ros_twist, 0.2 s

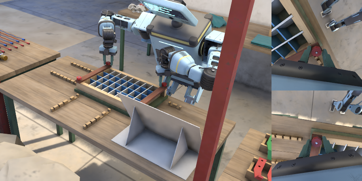R 311 -383 79, -1 0 -100, -37 93 1, 39. L 312 61 79, -1 1 -100, -74 68 1, 39. Base. Camera 1723 786 960, -72 -47 -51, -58 82 5

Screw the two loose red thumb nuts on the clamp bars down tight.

right_twist: {linear: {x: 0.000, y: 0.000, z: 0.000}, angular: {x: 0.00, y: 0.00, z: 0.00}}
right_gripper: {position: 0.039}
left_twist: {linear: {x: 0.000, y: 0.000, z: 0.000}, angular: {x: 0.00, y: 0.00, z: 0.00}}
left_gripper: {position: 0.039}
cmd_vel: {linear: {x: 0.000, y: 0.000}, angular: {z: 0.00}}
